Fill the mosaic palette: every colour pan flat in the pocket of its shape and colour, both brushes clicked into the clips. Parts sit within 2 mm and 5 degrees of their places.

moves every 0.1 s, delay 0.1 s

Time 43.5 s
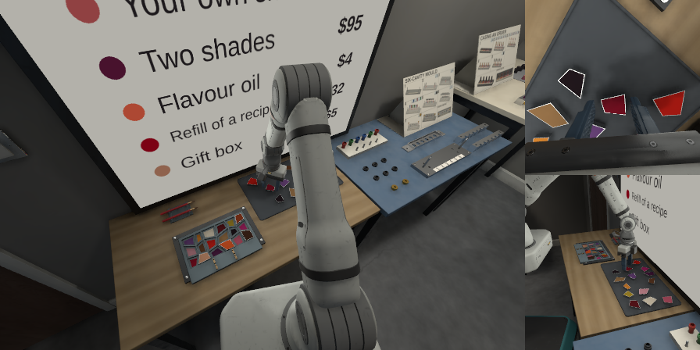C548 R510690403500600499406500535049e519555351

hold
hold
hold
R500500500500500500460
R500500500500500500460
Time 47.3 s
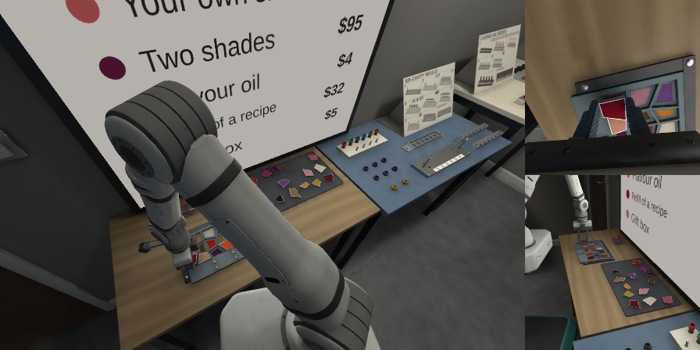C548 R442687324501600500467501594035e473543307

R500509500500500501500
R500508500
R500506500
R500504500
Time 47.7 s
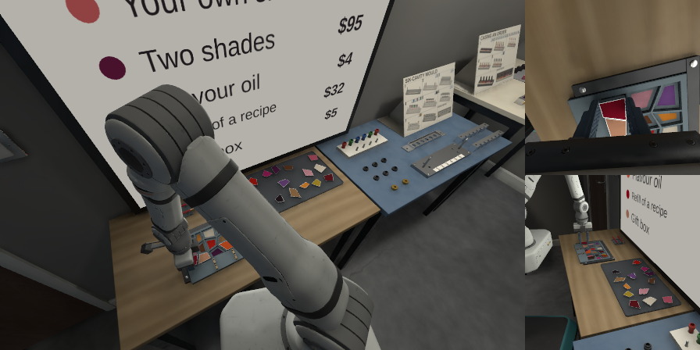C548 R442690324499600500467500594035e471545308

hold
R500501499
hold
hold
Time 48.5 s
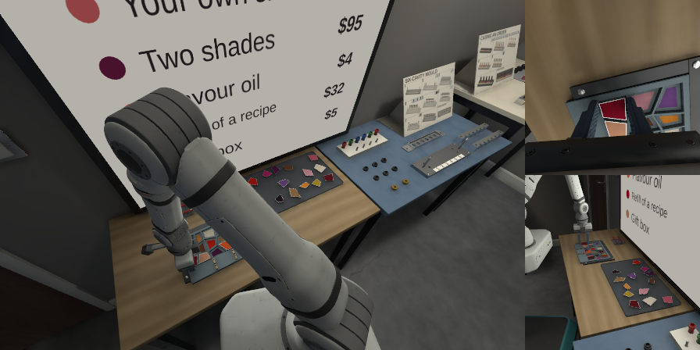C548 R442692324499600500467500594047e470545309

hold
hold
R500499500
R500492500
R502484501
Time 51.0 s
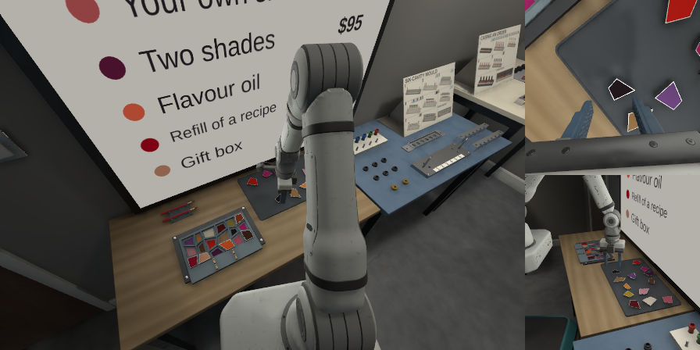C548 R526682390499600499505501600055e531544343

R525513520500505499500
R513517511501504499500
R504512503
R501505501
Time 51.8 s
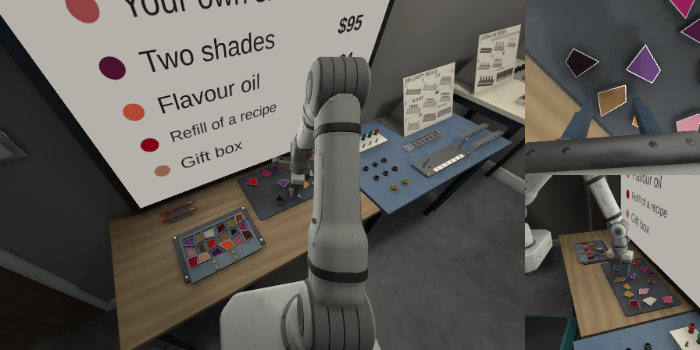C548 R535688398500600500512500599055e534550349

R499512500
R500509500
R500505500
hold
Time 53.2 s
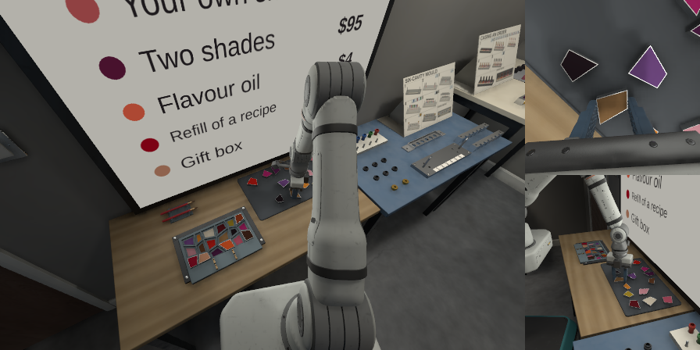C548 R535692398500600500512500599041e534553351

R495480496500495500500
R486477490500487500500
R472481480500477500500
R458487470500469500500
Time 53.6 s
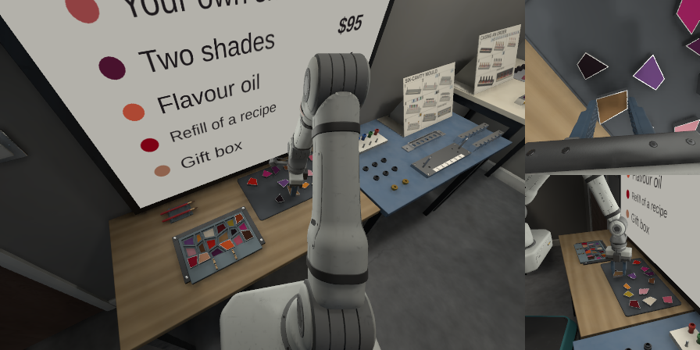C548 R531684395500600500501500600041e533548347

R449494463499463500500
R446498460499461500500
R445500461499460501500
R445500460500460501500
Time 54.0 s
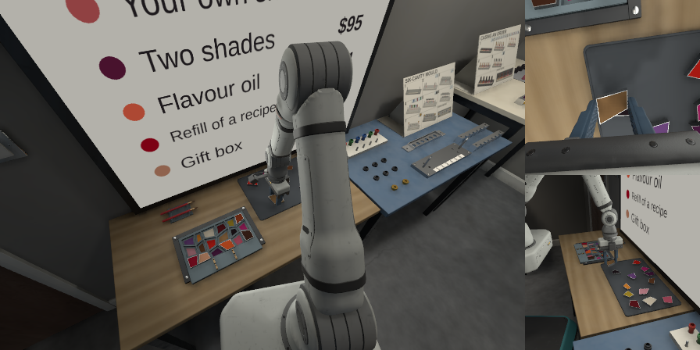C548 R509682379501600500446500584041e518540337

R445500460500460501500
R445500460500461500500
R445500461499461500500
R445500461499460500500
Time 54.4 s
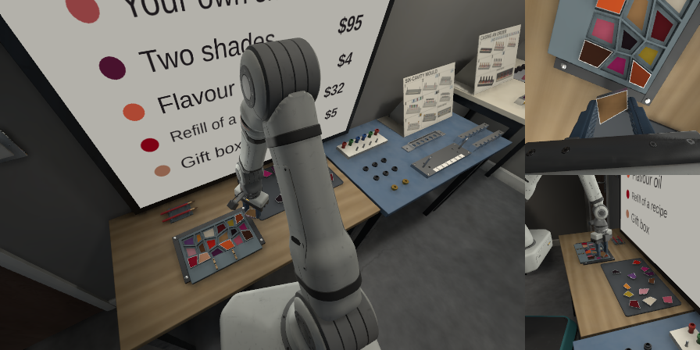C548 R487682363501600500410501543041e504538329

R448501462499460501500
R453503466499460501500
R464509474499465501500
R477515485500472500500
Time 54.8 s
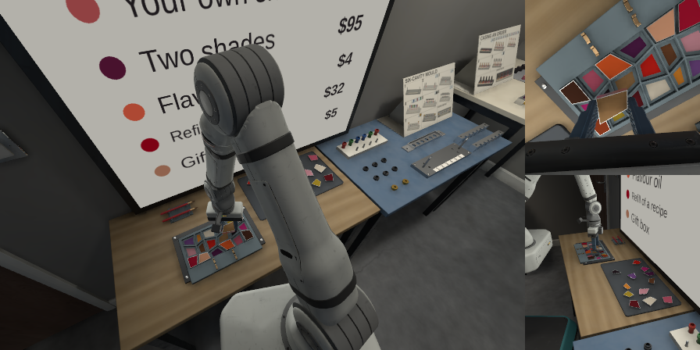C548 R470683351501600500400501496041e494538323

R489515494500482500500
hold
R500502499500498501500
hold
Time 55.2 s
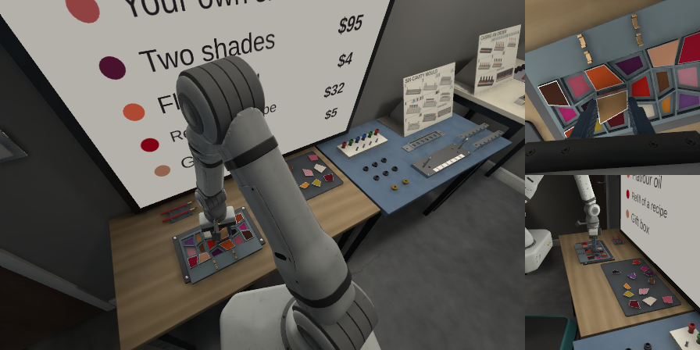C548 R465687348500600500403500474041e488542323

hold
R500504501
R500507500
R501509500
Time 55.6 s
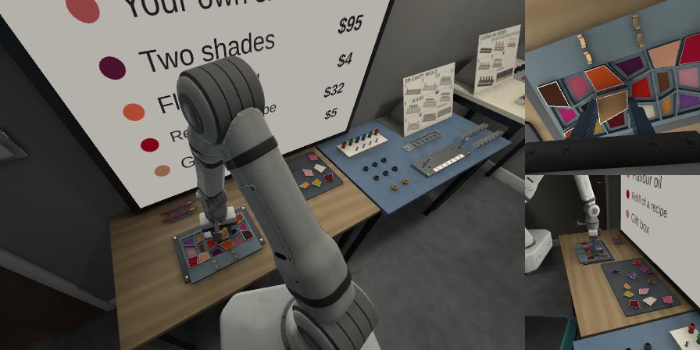C548 R466689348500600500403500474041e487543324

R500507500
R500506500
R500505500
hold
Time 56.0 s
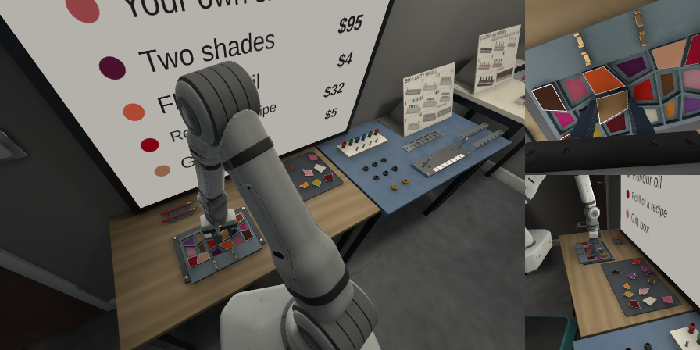C548 R466692348500600500403500474041e486544326

hold
hold
R500500499500500500517
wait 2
R500500500
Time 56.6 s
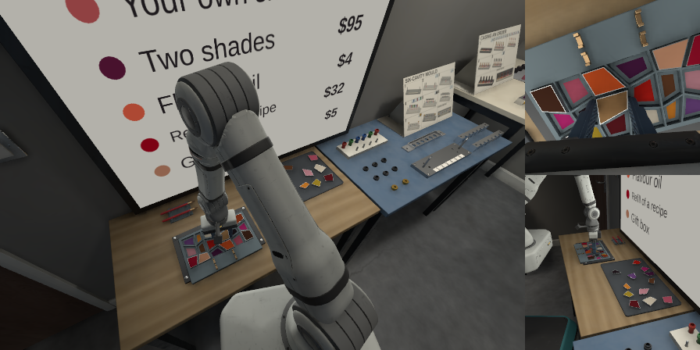C548 R466692348500600500403500475052e486545326

hold
hold
R500496500
R500488500
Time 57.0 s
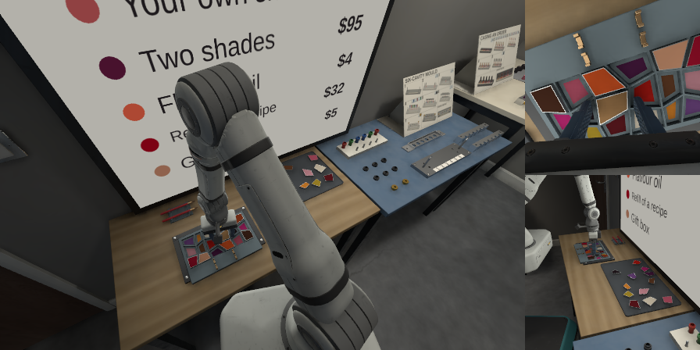C548 R466692348500600500403500474058e486545326

R502481505
R505477513500501500500
R511479529499502500500
R517485545500503500500
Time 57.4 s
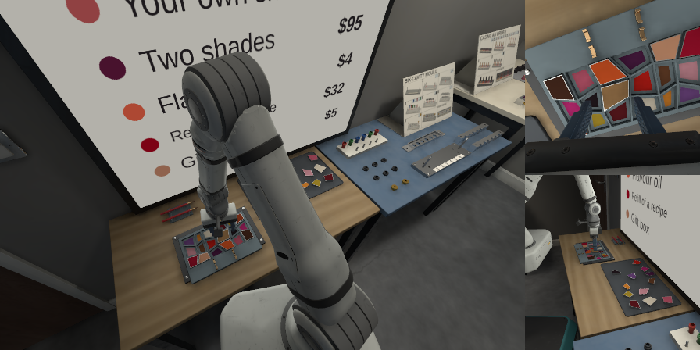C548 R467684351500600500403500475058e490540323

R521493557500503500500
R523498560500503499500
R523499560500503499500
R523500560501503500500
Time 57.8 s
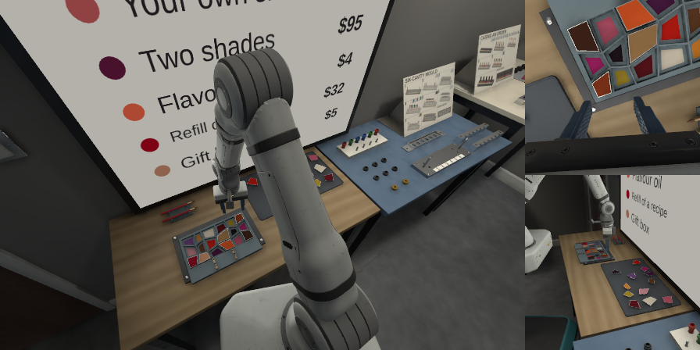C548 R475681373500600499402500479058e498542331

R523500561501503500500
R524501561500504500500
R522502557500503499500
R520505551501503499500
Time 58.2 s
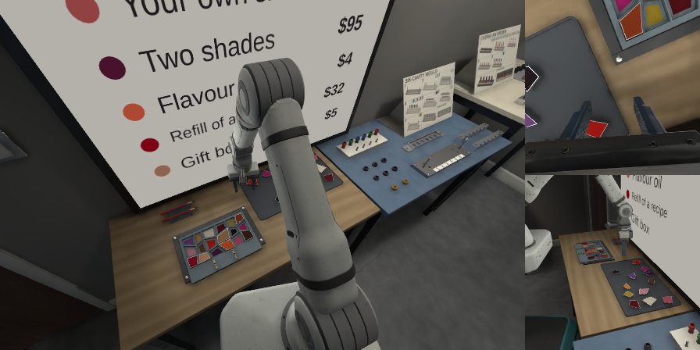C548 R486682400500600499401500484058e506551345

R514510538501503500500
R509516523
R503515510501501500500
hold
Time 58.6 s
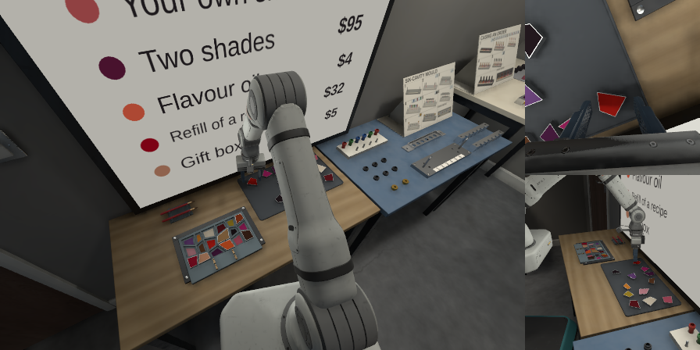C548 R490687411500600499401500487058e509559352

hold
R500499499
hold
R500501500
R500505500
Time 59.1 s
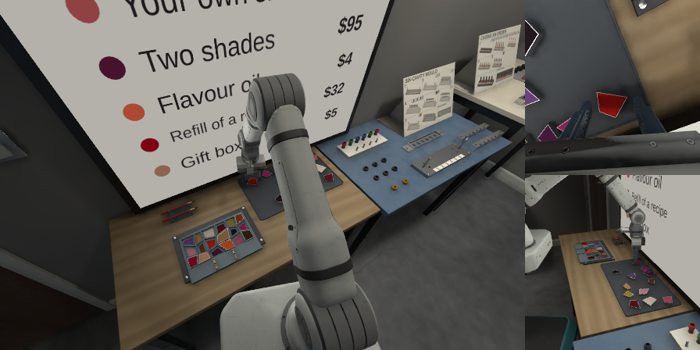C548 R490687411500600500401500487058e508559352

R500510499
R500511499
R500509500
R500505500500501500500
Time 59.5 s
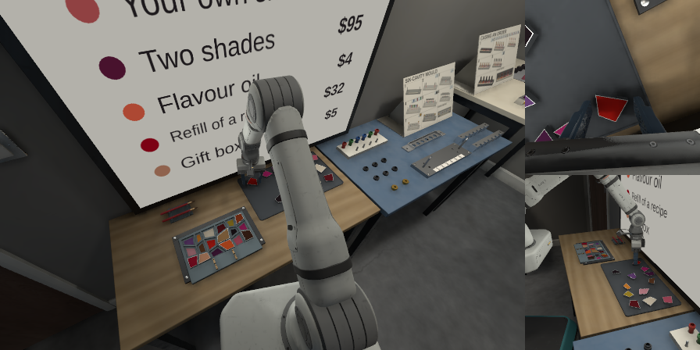C548 R490691411500600500401500487058e508561354

hold
hold
R500500500500500500460
R500500500500500500460
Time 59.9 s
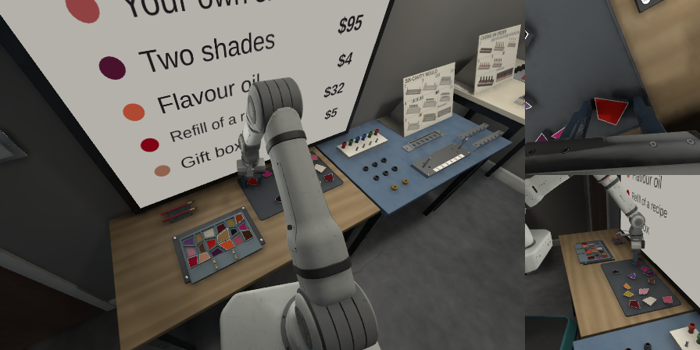C548 R490692411500600500401500488058e508562354

R501500500500500500460
R501499500500500500460
R500499500500500500460
R500500500500500500490
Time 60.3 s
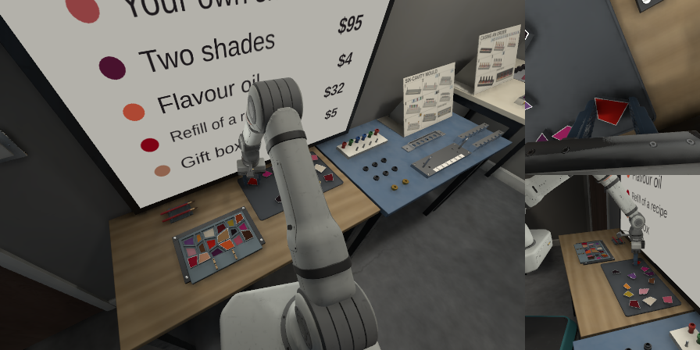C548 R490692411500600500401500488045e508562354

R500498500500500500490
R500491500500500500490
R499483498
R495478490500504500500
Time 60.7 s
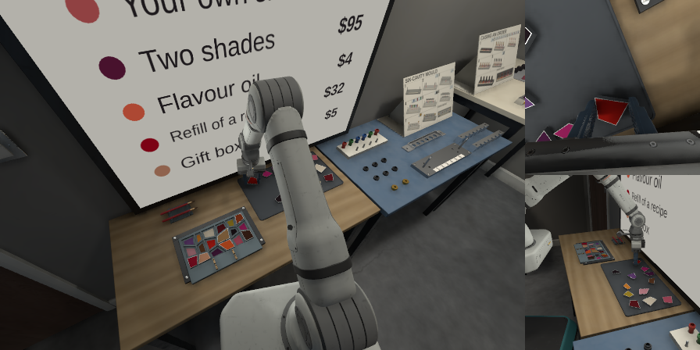C548 R490689411500600500401500488044e508560352

R490479480500509500500
R481484465500514500500
R475491453500517500500
R471496446500519500500
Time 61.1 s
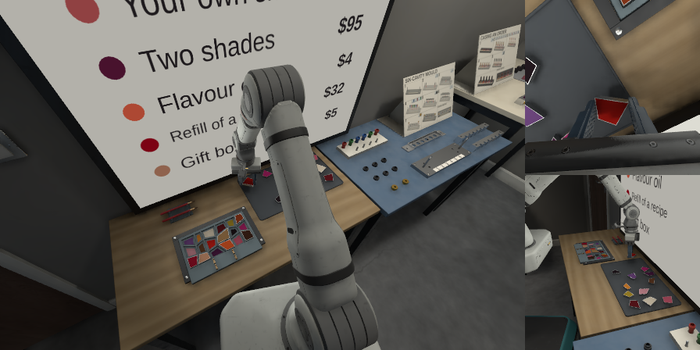C548 R484682401500600500400500502044e506553347

R471498445499520500500
R471500444499520500500
R472500444499519501500
R471500444500519501500
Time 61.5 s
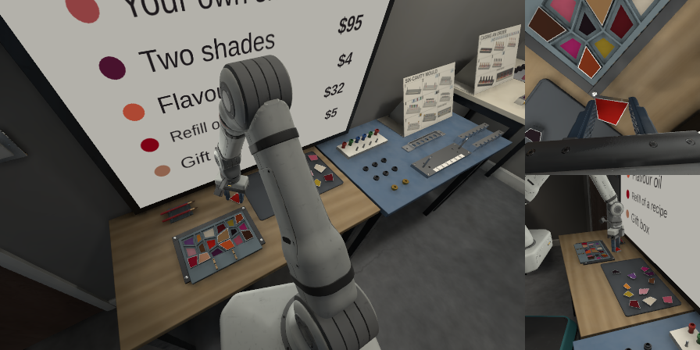C548 R472682376500600500405500532044e497544334

R471499445500520500500
R471500445499520500500
R472501446499520500500
R475503450499520501500
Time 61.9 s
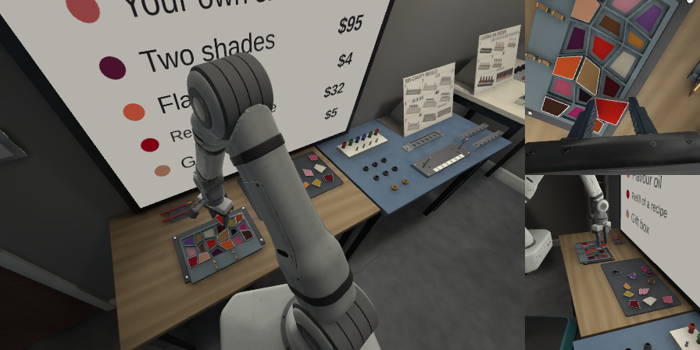C548 R461682357501600500416501554044e491541325

R478506458500519501500
R485511472500516501500
R492515486500512500500
R497512496
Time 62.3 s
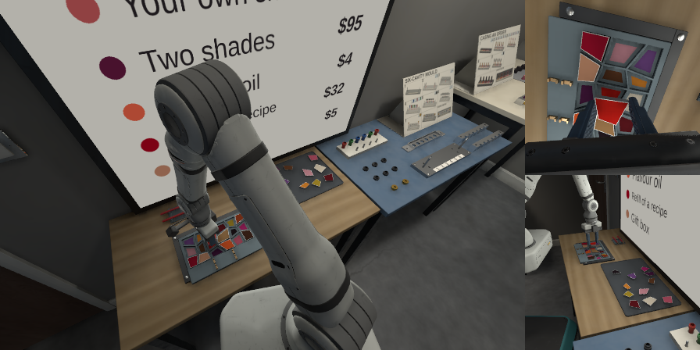C548 R454686342500600500433500574044e482542318

R499505499499502500500
hold
hold
hold
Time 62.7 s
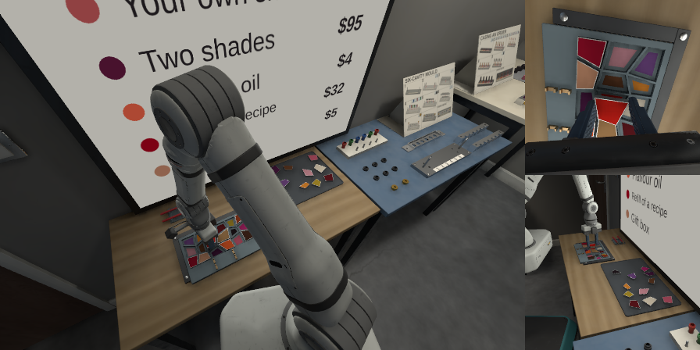C548 R453687341500600499434501575044e481543318

R500504500
R500507500501501500500
R500509500
R500508499
R500506499
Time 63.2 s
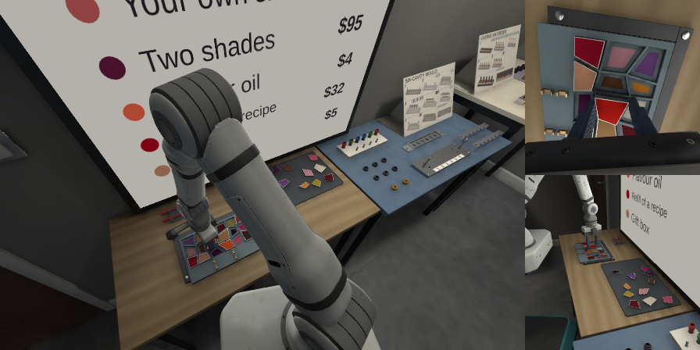C548 R453690342500600500435500576044e479545320

R500504500
hold
R500501500
hold
